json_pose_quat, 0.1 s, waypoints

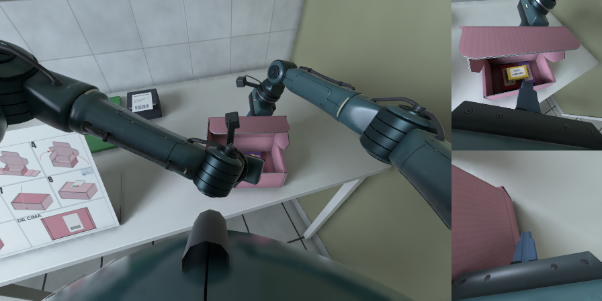R 620 -103 923, 6 40 -91, 100 -5 4, 0. L 423 -71 993, 65 -32 -69, -44 -90 1, 0. Base. Head -4 49. Camera 107 -5 1397, 65 -4 -76, -6 -100 0
{"right": {"position": [0.620, -0.103, 0.923], "rotation": [0.129, -0.707, -0.676, -0.162], "gripper": 0.000}, "left": {"position": [0.423, -0.071, 0.993], "rotation": [0.093, 0.896, -0.207, 0.381], "gripper": 0.000}, "base": [0.000, 0.000, 0.000], "head": [-0.064, 0.860]}

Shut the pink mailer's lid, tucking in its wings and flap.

{"right": {"position": [0.614, -0.079, 0.880], "rotation": [0.127, -0.694, -0.691, -0.156]}, "left": {"position": [0.423, -0.071, 0.994]}, "head": [-0.064, 0.858]}
